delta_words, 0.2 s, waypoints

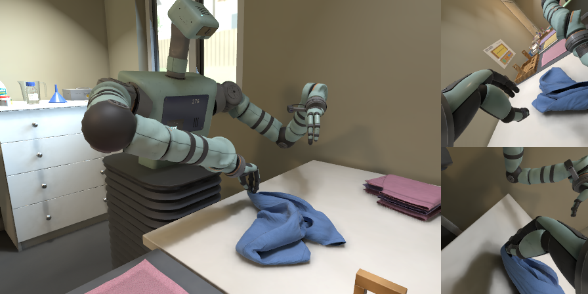R 94 324 799, 23 95 21, 71 -31 63, 0, tips 14 35 105, 18 42 105, 3 40 107. L 262 169 801, -11 90 -42, 19 44 88, 34, tips 13 -16 104, 18 -62 105, 4 -63 105. Base. Camera 366, 0 23 97, 100 -1 0

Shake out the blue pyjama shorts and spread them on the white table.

R right 0t503529484i498481489m501488492 L down 10 near 20 tipnear 3 cw 8 tipleft 1 open 1t500501500i500500500m500500500 B500500500
